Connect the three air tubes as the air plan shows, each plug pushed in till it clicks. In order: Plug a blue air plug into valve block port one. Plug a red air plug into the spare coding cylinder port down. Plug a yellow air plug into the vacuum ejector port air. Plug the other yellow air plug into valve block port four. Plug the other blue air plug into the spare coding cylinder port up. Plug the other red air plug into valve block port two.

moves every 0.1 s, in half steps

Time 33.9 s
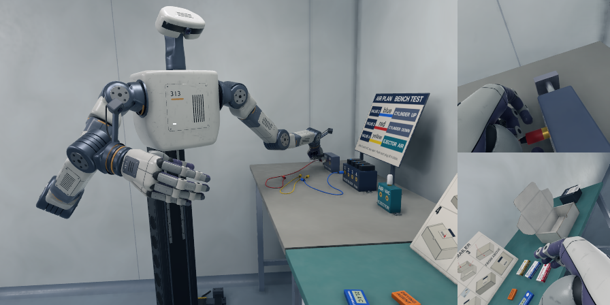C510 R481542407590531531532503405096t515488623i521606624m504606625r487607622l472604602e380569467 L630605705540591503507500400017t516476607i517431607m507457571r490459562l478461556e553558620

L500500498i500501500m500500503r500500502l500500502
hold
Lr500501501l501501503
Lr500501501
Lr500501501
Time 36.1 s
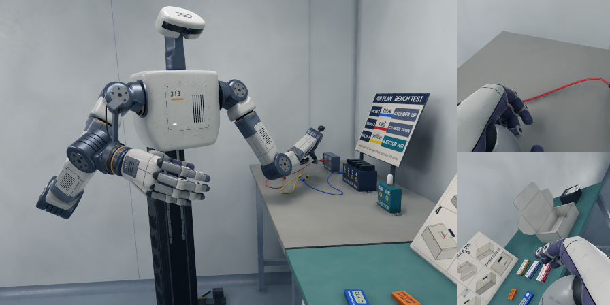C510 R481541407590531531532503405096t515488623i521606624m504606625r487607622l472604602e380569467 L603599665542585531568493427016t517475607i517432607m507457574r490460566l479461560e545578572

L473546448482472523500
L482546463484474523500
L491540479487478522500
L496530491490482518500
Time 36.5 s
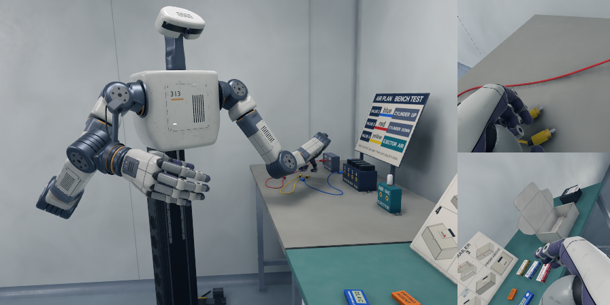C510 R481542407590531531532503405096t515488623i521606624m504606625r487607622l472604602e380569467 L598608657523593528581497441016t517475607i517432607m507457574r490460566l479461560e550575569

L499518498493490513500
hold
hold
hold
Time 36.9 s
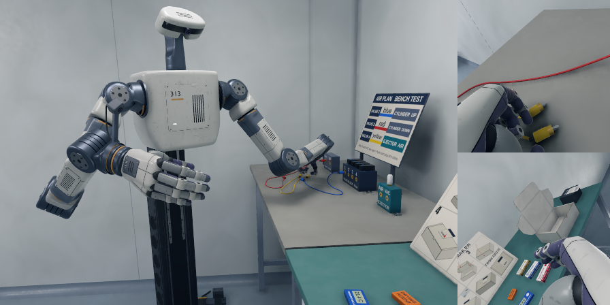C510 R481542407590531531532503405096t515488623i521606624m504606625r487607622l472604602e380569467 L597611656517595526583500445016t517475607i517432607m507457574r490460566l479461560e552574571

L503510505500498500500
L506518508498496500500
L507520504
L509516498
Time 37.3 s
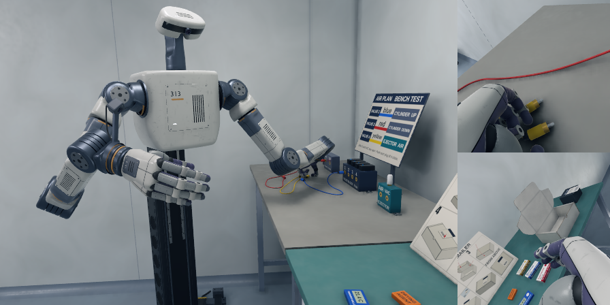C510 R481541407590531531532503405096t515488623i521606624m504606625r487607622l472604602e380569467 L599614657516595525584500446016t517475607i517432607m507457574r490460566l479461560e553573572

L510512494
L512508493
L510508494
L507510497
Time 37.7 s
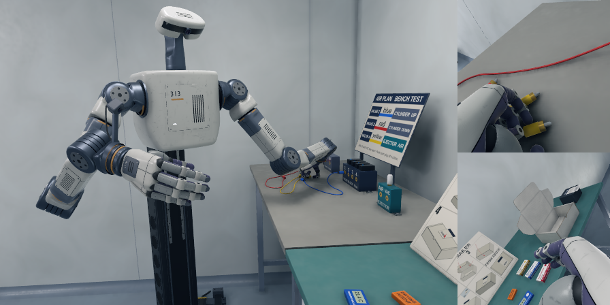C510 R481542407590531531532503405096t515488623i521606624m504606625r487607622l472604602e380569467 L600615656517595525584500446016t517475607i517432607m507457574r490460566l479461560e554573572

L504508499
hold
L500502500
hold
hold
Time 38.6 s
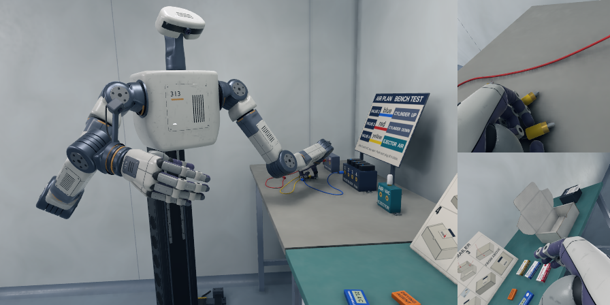C510 R481542407590531531532503405096t515488623i521606624m504606625r487607622l472604602e380569467 L599616655519595524578500437009t518470606i518437607m507457574r490460566l479461560e550576570

L493502504
L497502503500504500500t499498500i500505500
Lt500497500i501505500
Lt500497500i501505500
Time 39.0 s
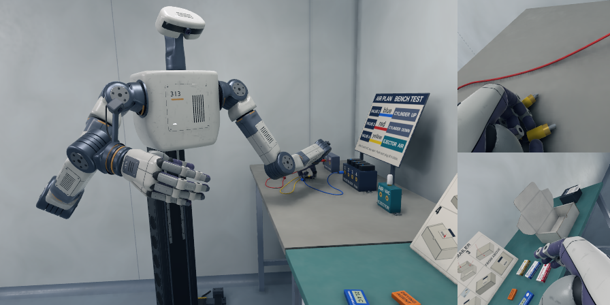C510 R481542407590531531532503405096t515488623i521606624m504606625r487607622l472604602e380569467 L598616656520595524576500435004t518468606i518442608m507457574r490460566l479461560e548577570

Lt500501500i500501500
Lt500498498i500503498m500500499r500500499l500500499
Lt500494497i501506496m500500497r500500497l500500497
Lt501491496i502508495l501500497
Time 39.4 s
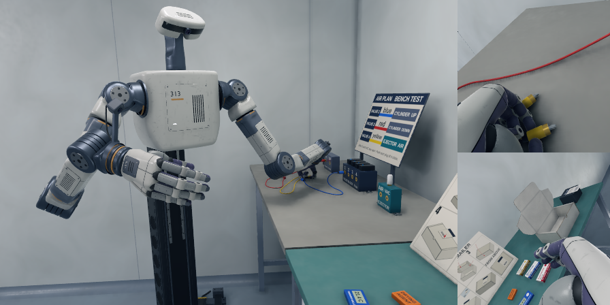C510 R481541407590531531532503405096t515488623i521606624m504606625r487607622l472604602e380569467 L598617656520595524576500435002t518467606i519443607m507457572r490460564l479461558e548577570

Lm500500497r500500497
L500496500t501491496i502509495m500500497r500500497l501499497
L500486498501502496500t500495498i500507497m500500497
L500474492504506493500i500507497m500500497r500500497
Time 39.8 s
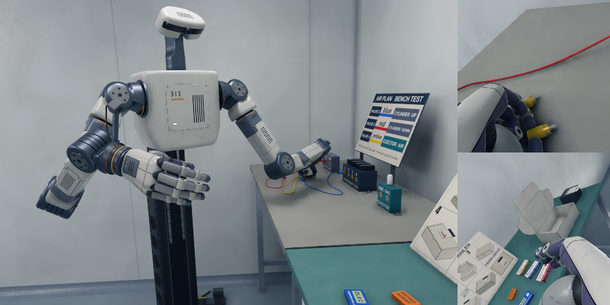C510 R481541407590531531532503405096t515488623i521606624m504606625r487607622l472604602e380569467 L598615656522595524575499434001t518466606i519443608m507457569r491460561l479460555e547577569

L501460480507510489500m500500497r500500497l500500498
L504450458507512487500m500500497l500500498
L508446432508514485500
L511452410510516486500m500500497r499499498l500499498
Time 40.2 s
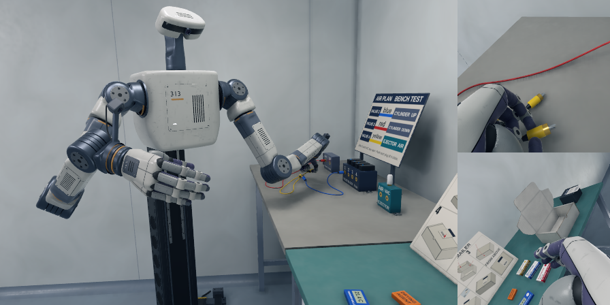C510 R481541407590531531532503405096t515488623i521606624m504606625r487607622l472604602e380569467 L599605646533591526569496427002t518466606i518443608m507457565r491460558l479460553e543578560

L513462400509516488500t501493497i502509495m500499498
L517472395509516490500t501492496i502510494m500499498e448502434
L517480395509516490500t501490495i502512493m500499499r500498499l500499499
L517486393509516490500t501489494i502513492e439506455
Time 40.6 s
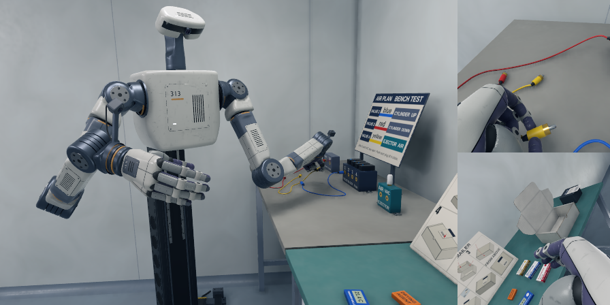C510 R481541407590531531532503405096t515488623i521606624m504606625r487607622l472604602e380569467 L603599625542586528560496420002t518466606i518443608m507455563r490459556l478459551e533579547

L517490395508518492500i502512493e433516486
L519494394510520494500t501492496i501509495r500498499e432526519
L519498395507520497500t502490495i497510494e442528536
L521502394506520499500t503488494i496511493e461524544
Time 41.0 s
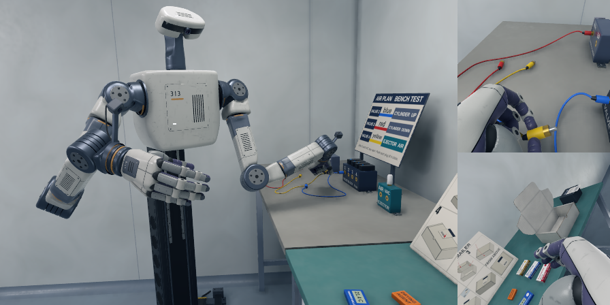C510 R481542407590531531532503405096t515488623i521606624m504606625r487607622l472604602e380569467 L607598603549583527549499413002t517466606i519443608m507455563r490457555l478459551e520583547

L523502393506522501500t503487493i501513492e478520550
L523504393505522505500t503486492i503514491e494516550
L523506394503520507500e510508535
L524508397500520508500e518498502
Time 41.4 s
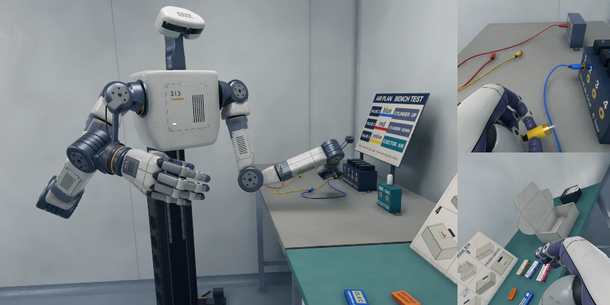C510 R481541407590531531532503405096t515488623i521606624m504606625r487607622l472604602e380569467 L611598582550584523536504407001t518466606i519443608m507455563r490456555l478459551e518586556

L528508398500520510500e522488474
L531510396499520512500t502488494i503513492e526482459
L531512396497518514500t501493496i501509495m500499499e531480458
L532514401497518514500t500495498i501506497
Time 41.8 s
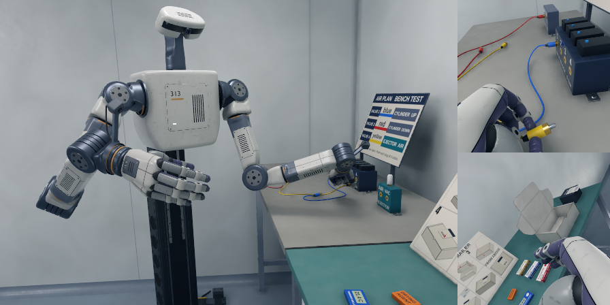C510 R481542407590531531532503405096t515488623i521606624m504606625r487607622l472604602e380569467 L617601561545588516523505403002t518466606i518443608m507455562r490456555l478459551e523583549

L536516410495516513500
L537516422494516515500t501493497i502508495
L535516438494514515500t501494497
L531516456492514515500t501492496i502509494
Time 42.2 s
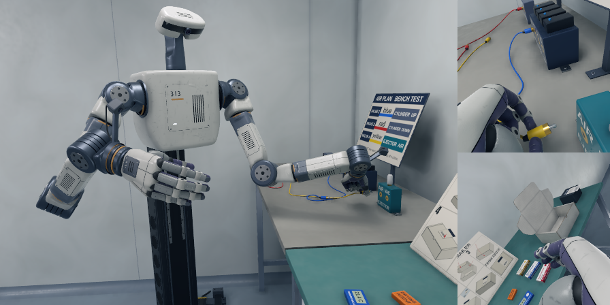C510 R481542407590531531532503405096t515488623i521606624m504606625r487607622l472604602e380569467 L624604546537592509513504401002t518466606i519443608m507454562r490456555l478459551e531577542

L528514476492514515500t501491496i502511494r499500500
L521510491493512513500t501489495i502512493m500501501
Lt501493497i501508495
Lt501495498i499507496
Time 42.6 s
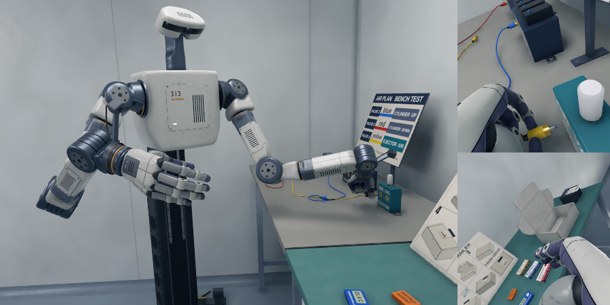C510 R481541407590531531532503405096t515488623i521606624m504606625r487607622l472604602e380569467 L627606543531595503506501400002t518466606i520443608m507455563r490457555l478459551e535575540

hold
hold
Li501507496
L502500500500502502500
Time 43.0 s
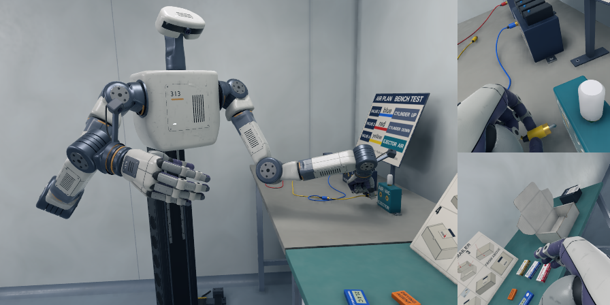C510 R481542407590531531532503405096t515488623i521606624m504606625r487607622l472604602e380569467 L627606543531595503506501400002t518466606i518443608m507455563r489457555l478459551e535575540

L508498502499502504500
L514494501501504504500
L516496500501502504500
L517498498
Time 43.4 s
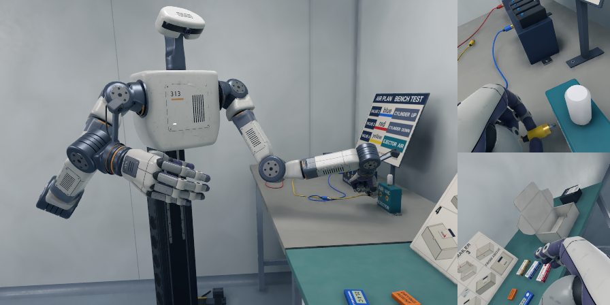C510 R481541407590531531532503405096t515488623i521606624m504606625r487607622l472604602e380569467 L629606543529596502504501400002t518466606i518443608m507455563r489457555l478459551e538574540

L513500499
L510498500
Lt501493497
Lt502492496i502509495
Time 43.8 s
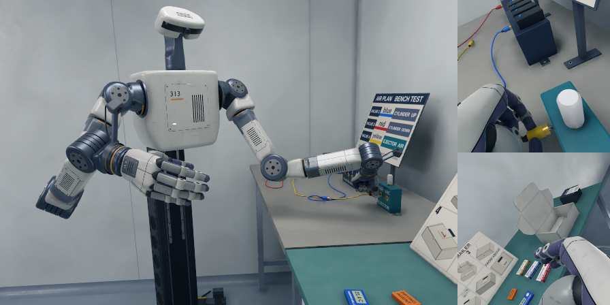C510 R480541407590531531532503405096t515488623i521606624m504606625r487607622l472604602e380569467 L631605543528596502504501400002t518466606i518443608m507455563r489457555l478459551e540573540

Lt502490495i502510494
Lt502489494i502512493
Lt502488493i503513492
L504500499t503485491i502516489
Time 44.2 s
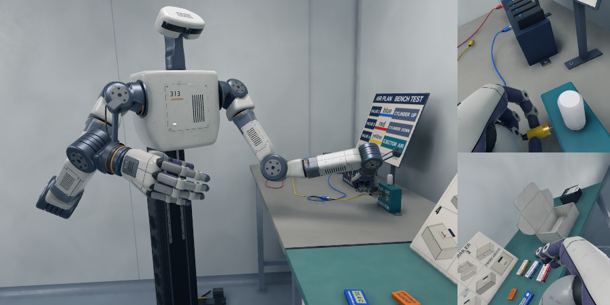C510 R480541407590531531532503405096t515488623i521606624m504606625r487607622l472604602e380569467 L631606544528596502504501400001t517465605i521443608m507455563r489457555l478459551e540573540

L509500496t503481489i500520485
L513500497t504483490i503518487
L516498500t504482490
L521498499t504481489i504519486
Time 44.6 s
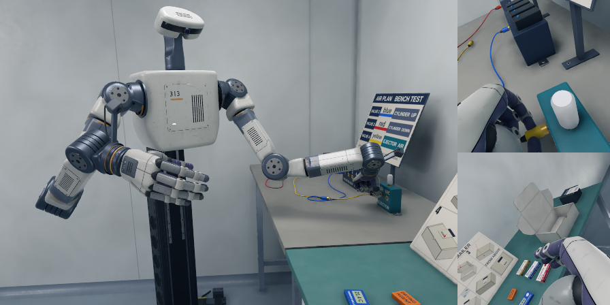C510 R480541407590531531532503405096t515488623i521606624m504606625r487607622l472604602e380569467 L632605543528596502504501400001t517465605i519443607m507455563r489457555l478459551e541572540

L523500499
L525500500
L523502499
hold
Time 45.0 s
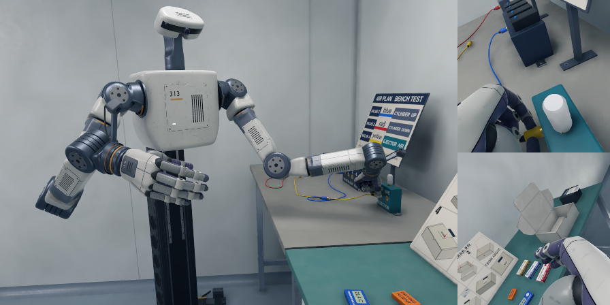C510 R480541407590531531532503405096t515488623i521606624m504606625r487607622l472604602e380569467 L634606543528596502505501400001t516465605i519443607m507455563r489457555l478459551e543571540

L508500500
L498500501
L496500501
hold
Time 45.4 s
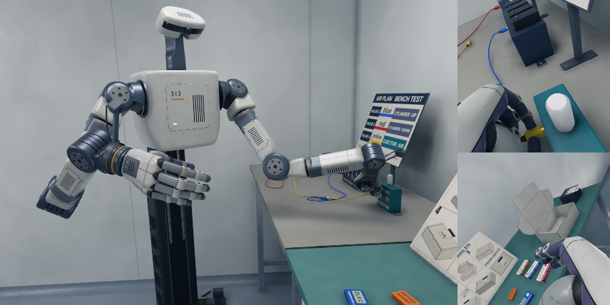C510 R481542407590531531532503405096t515488623i521606624m504606625r487607622l472604602e380569467 L633606543529596502504501400001t517465605i519443607m507455563r489457555l478459551e541572540

L498500501500500500500t503481488
Lt502482489i503518488
Lt502487492i503514491m500499499l500499500
Lt501492496i501509495
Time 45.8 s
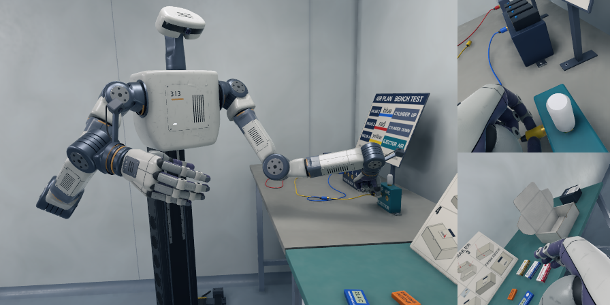C510 R481542407590531531532503405096t515488623i521606624m504606625r487607622l472604602e380569467 L633606543529596502504501400001t517465605i518443607m507455563r489457555l478458551e541572540

L500500500t501499499i501502499m500501500l500501500
Lt500502500i500499500m500501501l500501500
L502500500t500504500i500497500
L502500500t500507500i499492499m500500502r500501501l501500501
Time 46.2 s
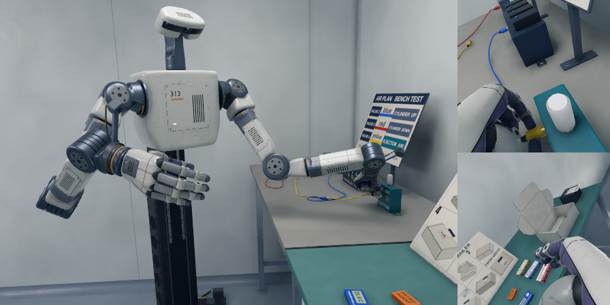C510 R481542407590531531532503405096t515488623i521606624m504606625r487607622l472604602e380569467 L633605543529596502504501400005t517468605i518440608m507456563r489457555l477459551e541572540

Lt500510500i499489499m500501506r501503503
Lt500507501m500500506r500501505l501501504
Lt500503501i499497501m500500506r500503505l501503505
Lt500499501m500500506r500501507l501502506
